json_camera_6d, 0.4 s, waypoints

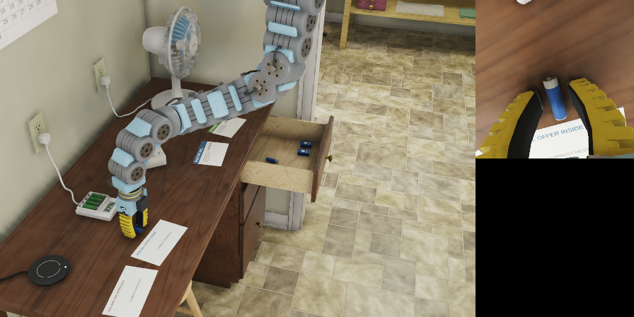R -297 206 1587, 0 81 58, 45 -52 73, 33. Base. Camera 1262, 0 -81 -58
{"arm": {"position": [-0.297, 0.206, 1.587], "rotation": [-0.891, -0.266, 0.368, 0.454, -0.515, 0.727], "gripper": 0.033}, "base": [0.000, 0.000, 0.000]}

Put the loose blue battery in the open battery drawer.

{"arm": {"position": [-0.297, 0.205, 1.587], "rotation": [-0.887, -0.272, 0.373, 0.461, -0.513, 0.724], "gripper": 0.008}, "base": [0.000, 0.000, 0.000]}
